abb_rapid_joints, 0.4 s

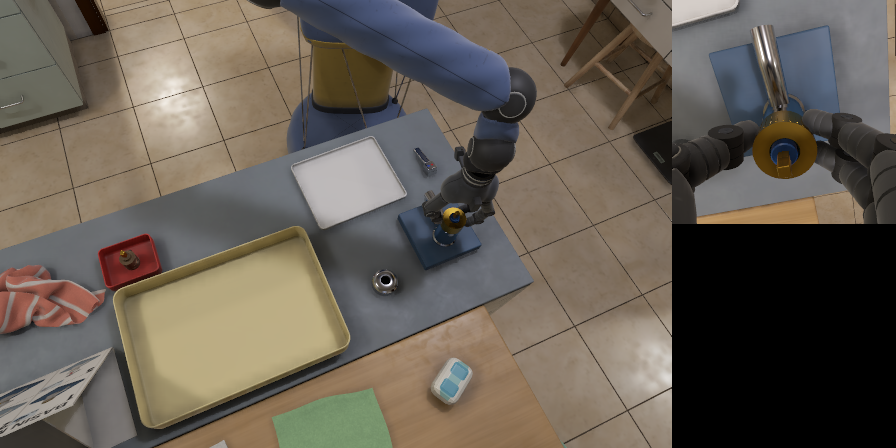R joints 119 2 -114 85 -70 31 76, 783 150 922, 0 0 -100, -10 99 1, 39, tips 0 -32 176, 15 24 176, -15 33 178. Torso joints 506. Camera 1245 -154 1872, -42 4 -90, 2 100 4
MoveAbsJ [119.2,2.3,-114.1,84.6,-69.9,31.3,75.8], vmax, fine, tool0;
g_MoveTo 38.6;
Set_thumb [0.0,-32.1,175.7];
Set_index [15.2,24.5,176.2];
Set_middle [-15.2,33.4,178.1];
Set_torso [506.0];

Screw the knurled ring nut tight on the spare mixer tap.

MoveAbsJ [119.2,1.9,-114.5,83.8,-69.7,31.4,74.3], vmax, fine, tool0;
g_MoveTo 39.3;
Set_thumb [0.0,-34.0,175.8];
Set_index [15.2,26.2,176.4];
Set_middle [-15.2,35.0,178.2];
